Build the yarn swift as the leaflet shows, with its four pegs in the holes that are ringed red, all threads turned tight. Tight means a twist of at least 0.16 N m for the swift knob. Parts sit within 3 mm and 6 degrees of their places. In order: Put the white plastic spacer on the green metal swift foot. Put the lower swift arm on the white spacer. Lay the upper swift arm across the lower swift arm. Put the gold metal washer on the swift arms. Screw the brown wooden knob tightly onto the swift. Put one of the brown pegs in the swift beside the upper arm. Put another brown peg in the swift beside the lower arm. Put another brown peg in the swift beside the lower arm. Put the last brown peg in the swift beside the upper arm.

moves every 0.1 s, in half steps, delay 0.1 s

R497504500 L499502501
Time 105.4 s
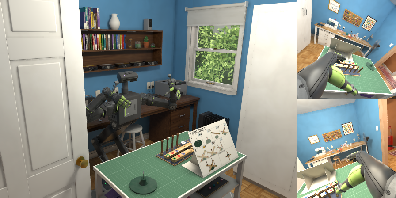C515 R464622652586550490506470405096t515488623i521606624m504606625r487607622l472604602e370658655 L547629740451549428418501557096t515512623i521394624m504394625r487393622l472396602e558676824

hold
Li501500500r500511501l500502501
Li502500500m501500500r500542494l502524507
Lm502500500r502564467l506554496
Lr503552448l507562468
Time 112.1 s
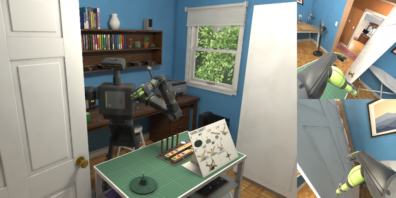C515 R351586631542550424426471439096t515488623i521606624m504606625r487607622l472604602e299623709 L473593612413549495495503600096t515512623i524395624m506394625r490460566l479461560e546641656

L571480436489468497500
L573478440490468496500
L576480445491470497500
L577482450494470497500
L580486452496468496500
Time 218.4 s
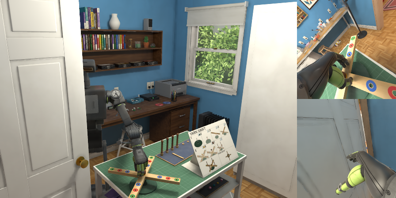C515 R332587575566550445453471417096t515488623i521606624m504606625r487607622l472604602e256623628 L486694549500600500459499591039t515480624i524426625m506426625r490460566l479460559e469671643

L548500516
L553502526499496499500
L555502532499494499500t491495500
L547502538t489491500
L522504541500496500500t495493499
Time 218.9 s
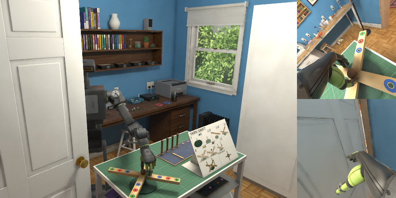C515 R332586575567550445453471417096t515488623i521606624m504606625r487607622l472604602e256623628 L498694554499600500454500589041t515483624i524426625m506426625r490460566l479460559e474671647

L495504537500496500500t500499500
L472500526500496500500
L460500506500496500500t502502500
L459500488500496500500
L460502478500496500500
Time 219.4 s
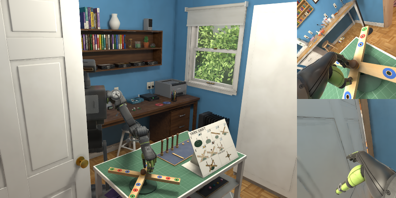C515 R333586575566550445453471417096t515488623i521606624m504606625r487607622l472604602e256623628 L495695560499600500451500587039t514480624i524425625m506426625r490460566l479460559e474675652

L452502475501496501500i501504500
L450502476i501507500
L452500475500498500500i500506499
L473502473500496500500i500501500
L495500470500496500500m500503499
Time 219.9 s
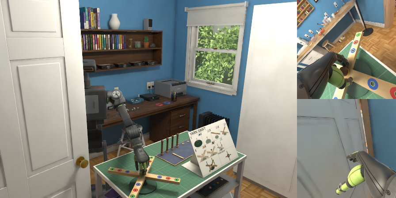C515 R333587575566550445453471417096t515488623i521606624m504606625r487607622l472604602e256623628 L484695553499600500448500585040t515481624i524427625m506424626r490460566l479460559e467675645

L505502480
Li500499500m500499500
Lm500499500
hold
L506500503
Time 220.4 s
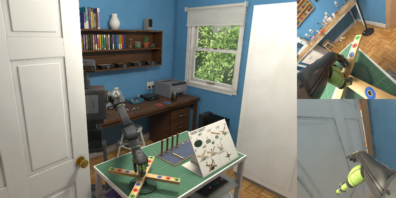C515 R333586575566550445453471417096t515488623i521606624m504606625r487607622l472604602e256623628 L484695548499600500446499584040t515481624i524426625m506426625r490460566l479460559e466672642

L524502501500496500500
L544502498
L550502509500496500500
L548502522499496501500
L548502533499494499500
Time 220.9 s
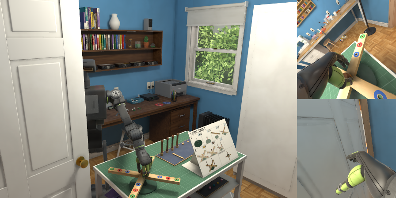C515 R332587575566550445453471417096t515488623i521606624m504606625r487607622l472604602e256623628 L490695548499600500445499583041t519482624i524426625m506425625r490460566l479460559e468670641

L553504540500494497500t490497500
L546504548501496499500t488496500
L523502545500498500500t489490499
L490504518500498500500t498498500
L470502490t500499500
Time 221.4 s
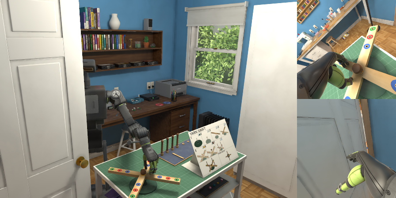C515 R333586575567550445453470417096t515488623i521606624m504606625r487607622l472604602e256623628 L500695559499600500441500580039t513480624i524426625m506425625r490460566l479460559e473674649

L463500478t503501500
L470500479
L480500486
L490502493
L496502499
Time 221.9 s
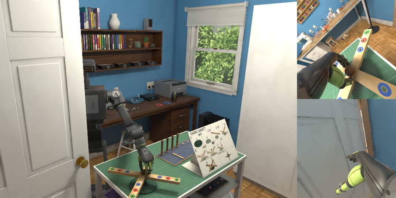C515 R332587575567550445453471417096t515488623i521606624m504606625r487607622l472604602e256623628 L492695554500600500441500580040t515480624i524426625m506425625r490460566l479460559e469673645

hold
hold
hold
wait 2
Lt500496500i500505500m500504500
hold
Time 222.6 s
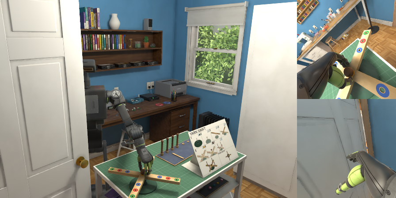C515 R332586575566550445453471417096t515488623i521606624m504606625r487607622l472604602e256623628 L492695553499600500441500580038t515480624i524426625m506426625r490460566l479460559e469673645

Lt500496500i500505500m500504500
Lt500501500i500505500m500504500
Li500505500m500504500
Li500505500m500504500
Li499500500m500504500
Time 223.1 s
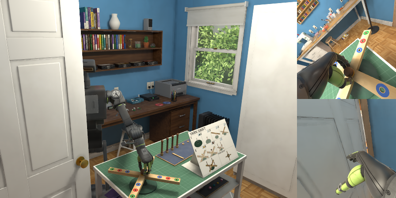C515 R333587575566550445453471417096t515488623i521606624m504606625r487607622l472604602e256623628 L492695553500600500441500580031t515480624i524434626m506433625r490460566l479460559e469673645

Lm500504500
Lm500504500
Lt500492499i500505499m500503499
Lt501480496i499511497m500508497r500500497l500500498
Lt502477495i499513497m500509496
Lt502474493i498514496m499512495r500500497l501500497
L499502501t503470490i498516495m499514494r500500497
